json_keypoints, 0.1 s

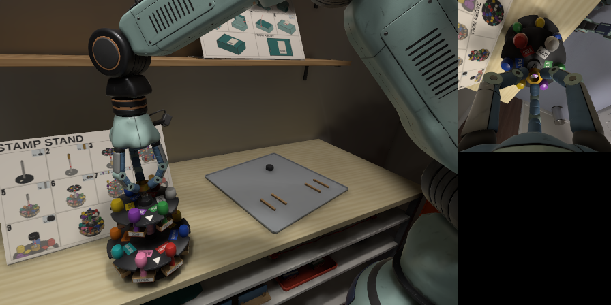R 457 316 230, -2 0 -100, -99 15 2, 22, tips 0 -20 146, 16 9 146, -16 9 146. Base. Camera 21 451 493, 69 -60 -41, -65 -76 3
{"arm": {"points": [459.1, 316.1, 350.3, 477.5, 313.0, 229.9, 436.2, 319.0, 230.7], "thumb": [0.0, -19.7, 145.6], "index": [16.0, 9.4, 145.8], "middle": [-15.8, 9.3, 146.0]}, "base": [0.0, 0.0, 0.000]}

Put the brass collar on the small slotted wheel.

{"arm": {"points": [458.3, 315.7, 346.3, 470.2, 314.1, 226.2, 443.8, 318.0, 226.5], "thumb": [0.0, -10.8, 141.5], "index": [4.4, 3.5, 140.3], "middle": [-2.5, 1.7, 138.7]}}
